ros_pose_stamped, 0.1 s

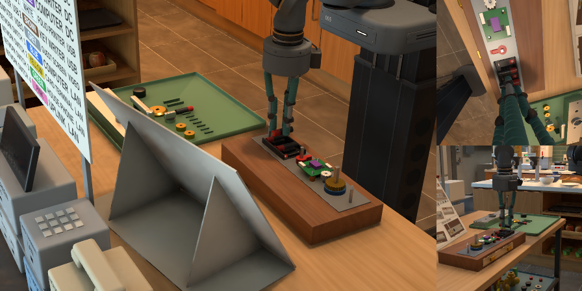R 472 221 918, 0 0 -100, 89 46 0, 22. Camera 1228 1229 1567, -44 -75 -49, -86 50 1
pose: {position: {x: 0.4719, y: 0.2205, z: 0.9177}, orientation: {x: 0.520, y: 0.854, z: 0.000, w: 0.002}}
gripper: {position: 0.0215}

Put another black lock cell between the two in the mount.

pose: {position: {x: 0.4724, y: 0.2202, z: 0.9105}, orientation: {x: 0.522, y: 0.853, z: 0.003, w: 0.002}}
gripper: {position: 0.0118}
